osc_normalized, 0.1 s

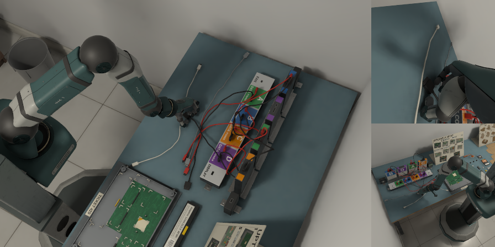R 461 -333 -1, -7 -42 -90, 99 -16 0, 19, tips 17 24 106, 17 72 107, 6 43 74. Base. Camera -136 -764 1431, 35 28 -89, 49 -87 -7

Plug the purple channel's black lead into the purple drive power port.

[0.003, 0.017, 0.004, 0.013, -0.003, -0.007, 0.69, 0.000, 0.009, -0.003, 0.000, -0.010, -0.005, 0.000, 0.000, -0.013, 0.000, 0.000, 0.000]
